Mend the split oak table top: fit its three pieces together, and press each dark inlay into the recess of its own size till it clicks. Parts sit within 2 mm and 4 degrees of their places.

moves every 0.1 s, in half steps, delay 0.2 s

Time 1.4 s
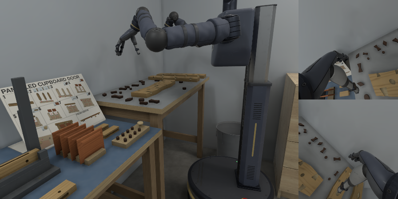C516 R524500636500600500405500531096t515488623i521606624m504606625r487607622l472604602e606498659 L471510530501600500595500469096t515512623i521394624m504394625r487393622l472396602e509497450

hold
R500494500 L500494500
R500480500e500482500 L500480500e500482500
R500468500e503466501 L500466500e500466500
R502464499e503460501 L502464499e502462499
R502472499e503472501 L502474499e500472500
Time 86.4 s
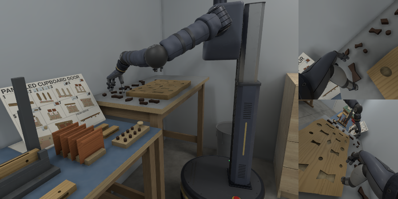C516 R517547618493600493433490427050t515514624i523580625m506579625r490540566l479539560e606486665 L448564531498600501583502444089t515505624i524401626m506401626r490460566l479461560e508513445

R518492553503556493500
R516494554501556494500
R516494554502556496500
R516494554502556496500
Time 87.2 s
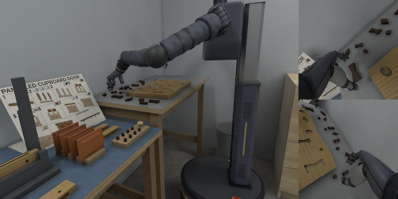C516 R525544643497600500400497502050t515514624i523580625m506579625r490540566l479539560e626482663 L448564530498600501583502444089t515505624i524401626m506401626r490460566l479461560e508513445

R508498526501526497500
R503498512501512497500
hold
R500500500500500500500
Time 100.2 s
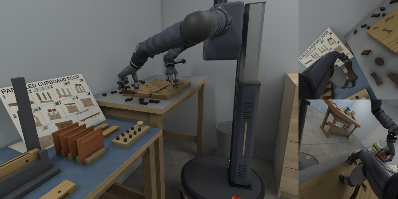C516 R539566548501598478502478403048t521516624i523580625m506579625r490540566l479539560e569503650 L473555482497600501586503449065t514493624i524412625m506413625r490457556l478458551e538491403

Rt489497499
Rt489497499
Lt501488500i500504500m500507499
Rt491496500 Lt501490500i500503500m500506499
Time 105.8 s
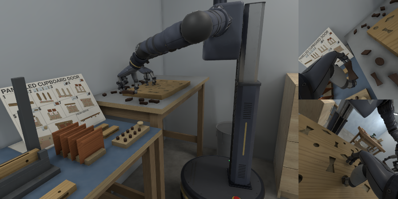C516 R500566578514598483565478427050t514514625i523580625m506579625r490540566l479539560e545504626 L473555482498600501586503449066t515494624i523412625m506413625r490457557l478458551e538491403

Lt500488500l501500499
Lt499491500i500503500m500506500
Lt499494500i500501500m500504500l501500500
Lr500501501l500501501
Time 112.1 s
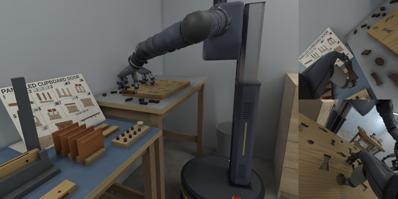C516 R497566574515598484565478427050t514515624i523580625m506579625r490540566l479539560e542504621 L473555482498600501586503449065t515493625i524413626m506413625r490457556l478458551e538491403

Rt498500500
Rt499500500
hold
R502500503 L507500510
R507496510t500499500 L520500527
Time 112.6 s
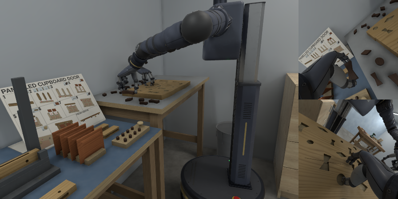C516 R497566574515598483565478427050t513515624i523580625m506579625r490540566l479539560e542504621 L473555482498600501586503449065t515493625i524413626m506413625r490457556l478458551e538491403

R507476514500502500500 L536500551t500486499
R507444517500508500500t502500500e517468541 L551500574500502500500
R510432527500524500500t502500500e533460565 L560498588500504500500
R520444545503542501500 L563498588
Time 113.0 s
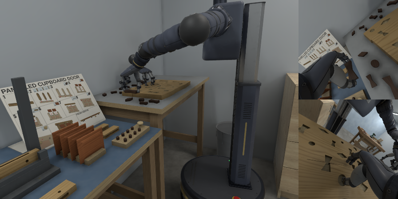C516 R498564576514598483564478427050t513514624i523580625m506579625r490540566l479539560e543503623 L477555488498600501586503449065t515493625i524413626m506413625r490457556l478458551e536493405

R526462557504554502500 L563500588500502500500
R527478559504558502500 L564502590500504500500
R526488557503558501500 L563506588e450556573
R526494557503558501500e593482566 L559516586500502500500e454558583
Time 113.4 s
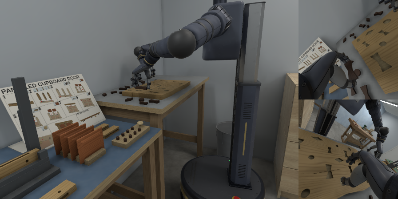C516 R501552584508598482541481411050t515514624i523580625m506579625r490540566l479539560e555496641 L490555507498600501585503447065t515493624i524413626m506413625r490457556l478458551e527504414

R524494558504558499500 L546526566500502500500
R523492557504558499500 L526534536
R525492556504558499500 L510528512
R526492555504558499500 L503514501
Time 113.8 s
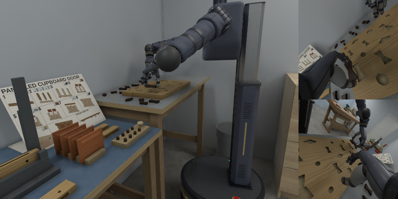C516 R506550597500599484498484401050t515514624i523580625m506579625r490540566l479539560e576493656 L502558525498600501584503446065t515493624i524413626m506413625r490457556l478458551e518516430

R525492556506558498500
R523492557505558497500
R523492557503558498500e575470513
R523492557503558498500e569474507
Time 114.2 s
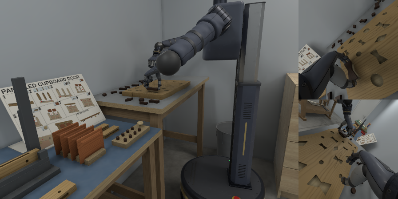C516 R512548610494599489456488411050t515514624i523580625m506579625r490540566l479539560e595489663 L504562527498600501584503446065t515493624i524413626m506413625r490457556l478458551e519519432

R523490554504558495500
R523492554503558493500
R523492557501558494500
R521492558502558496500
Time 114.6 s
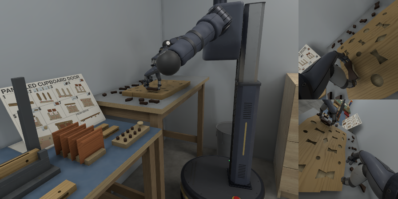C516 R517547623493600495421491439050t515514624i523580625m506579625r490540566l479539560e611484665 L504562527498600501584503446065t515493624i524413626m506413625r490457556l478458551e519519432

R521492558502558496500
R523494557501558494500
R523494557500560493500
R520494556500560493500
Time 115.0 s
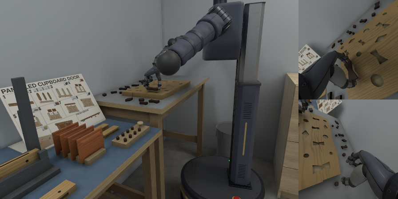C516 R522545636495600499403495478050t515514624i523580625m506579625r490540566l479539560e623482664 L504562527498600501584503446065t515493624i524413626m506413625r490457556l478458551e519519432

R516494549499550496500
R513496534501536497500
R509498521501522497500
hold
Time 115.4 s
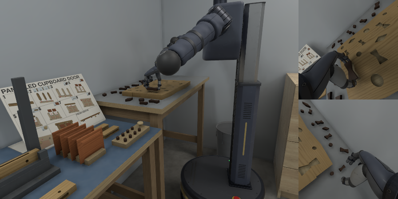C516 R526544648499600500402499521050t515514624i523580625m506579625r490540566l479539560e628482663 L504562527498600501584503446065t515493624i524413626m506413625r490457556l478458551e519519432

hold
R500500500
hold
L500506500
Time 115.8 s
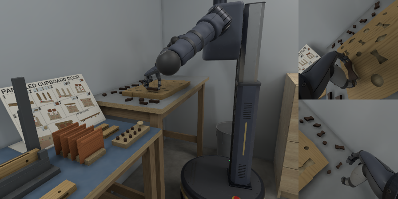C516 R527543650500600500405500530050t515514624i523580625m506579625r490540566l479539560e628482663 L504562527498600501584503446065t515493624i524413626m506413625r490457556l478458551e519519432

L500514500
L499518498
L499514498
L500510500
L500506500
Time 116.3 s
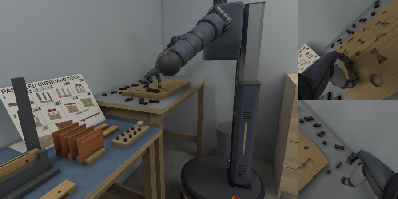C516 R527543650500600500405500530050t515514624i523580625m506579625r490540566l479539560e628482663 L503565527498600501584503446065t515493624i524413626m506413625r490457556l478458551e519520431

hold
hold
Lt500493500i500503500m500504500
Lt500501500i500501500m500501500
Lt500502500i500498500m500499500
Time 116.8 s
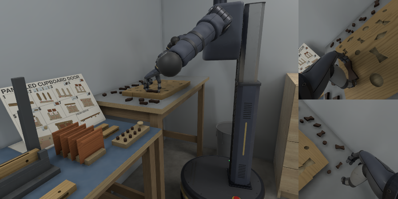C516 R527543650500600500405500530050t515514624i523580625m506579625r490540566l479539560e628482663 L503566527498600501584503446065t515493624i524413626m506413625r490457556l478458551e520520431

Lt500502500i500497500m500497500
Lt500503500i500496500m500496500
Lt500508500i500492500m500492500r500501502l500501501
Lt500510500i500494500m500493500r500500504l501502505
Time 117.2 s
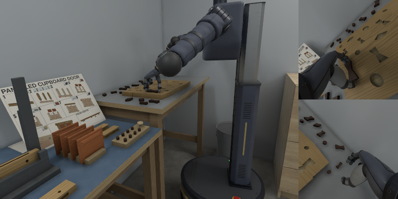C516 R527543650500600500405500530050t515514624i523580625m506579625r490540566l479539560e628482663 L503566527498600501584503446070t515496624i524411626m506411626r490457556l478458551e520520431

Lt500507500r500501505l500501503
Lt500501500r500501503l501502503
Lr500503504l501502503
hold
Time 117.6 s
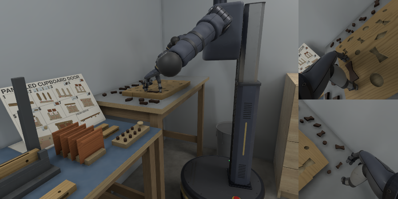C516 R527543650500600500405500530050t515514624i523580625m506579625r490540566l479539560e628482663 L503566527498600501584503446087t515505624i524404626m506403626r490457560l478460555e520521431

L500498500r500501503
L500492500r500500502l500500501
L500486500l500500501
L502488499i500499500r500500502
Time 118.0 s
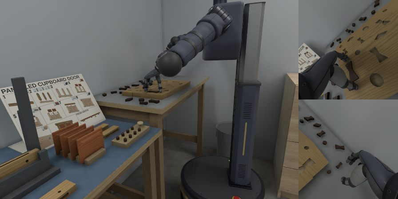C516 R527543650500600500405500530050t515514624i523580625m506579625r490540566l479539560e628482663 L503566527498600501584503446086t515504624i524404626m506403626r490460564l479462557e520520431

L502494499l500499501
L500498500
hold
Ll500500501
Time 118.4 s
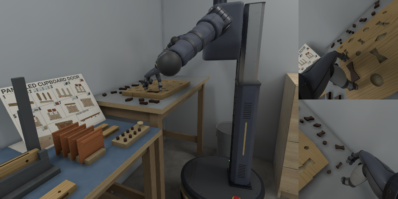C516 R527543650500600500405500530050t515514624i523580625m506579625r490540566l479539560e628482663 L504564527498600501584503446086t515504624i524403626m506403626r490460566l479462559e519520431

L497494502
L492484505502500503500
L479482511504500507500
L463488520505500508500
L456494524504500507500e487496516
